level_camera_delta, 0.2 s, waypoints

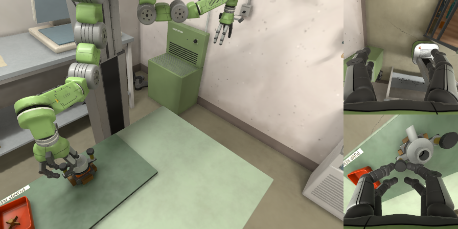R -317 623 406, 0 100 0, 95 0 30, 22, tips 18 -19 146, 18 19 146, -18 15 144, -18 -15 144. L 344 457 1258, 0 100 0, -52 0 -86, 126, tips 18 74 147, 18 -74 147, -18 -74 147, -18 74 147. Base. Camera 745, 5 65 75, 100 -8 0

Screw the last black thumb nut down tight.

R494500499500534500484t500514494i500480492m500485494r500515494 L500500500500500500500 B500500500
